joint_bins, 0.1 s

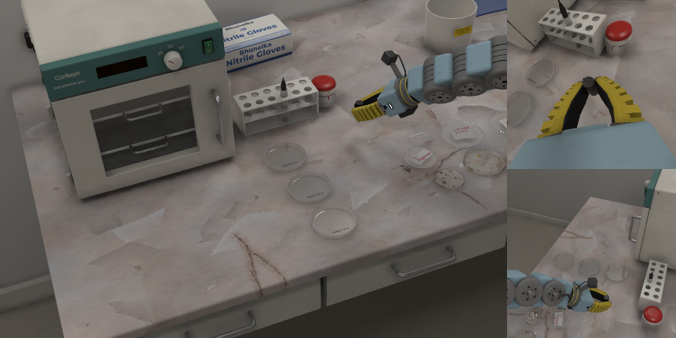R joints -71 -4 31 17 39 -7 -147, 644 260 70, 61 51 -61, 64 -77 1, 14. Torso joints 428. Base. Camera -634 901 1135, 73 -22 -65, -34 -94 -7

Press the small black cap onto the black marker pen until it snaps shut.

136 131 127 132 116 121 138 25 128 128 128 128
